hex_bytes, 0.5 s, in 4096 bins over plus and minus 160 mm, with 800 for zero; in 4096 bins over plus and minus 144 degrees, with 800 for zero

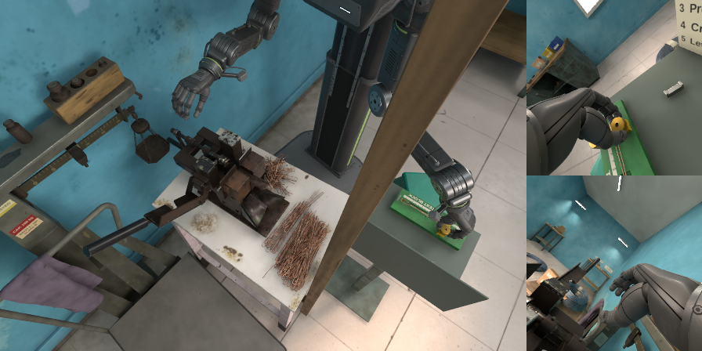R -202 640 557, -35 74 -57, -39 -67 -64, 35, tips 12 15 105, 18 63 106, 3 63 105, -10 64 102, -23 65 92. L 488 845 309, -9 99 6, -85 -11 51, 19, tips 13 -22 104, 20 -54 105, 5 -53 104, -8 -33 49, -18 -33 44. Base. Camera 925, -2 87 50, 100 2 0

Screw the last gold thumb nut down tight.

8087FF7F88008008008ED80080080080080080080080080080080080080080080080C8018038017A4B56F3F7FE8158038027ED8018017F380A7F57EC7E67FE7F37F9800800800
